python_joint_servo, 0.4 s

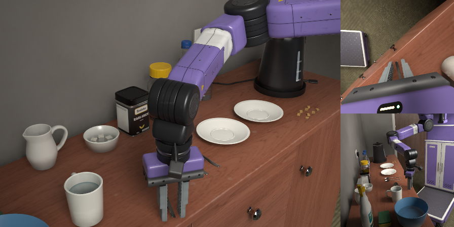R joints 29 81 -101 93 -102 81 -40, 832 122 13, 1 -5 -100, 96 27 0, 28. Torso joints 394. Camera 835 764 573, 0 -89 -46, -100 0 0
arm.servo_j([0.509, 1.409, -1.770, 1.616, -1.776, 1.422, -0.705])
arm.gripper.move(0.028)
torso.move(0.394)

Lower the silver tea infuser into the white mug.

arm.servo_j([0.508, 1.407, -1.771, 1.612, -1.776, 1.422, -0.705])
arm.gripper.move(0.000)
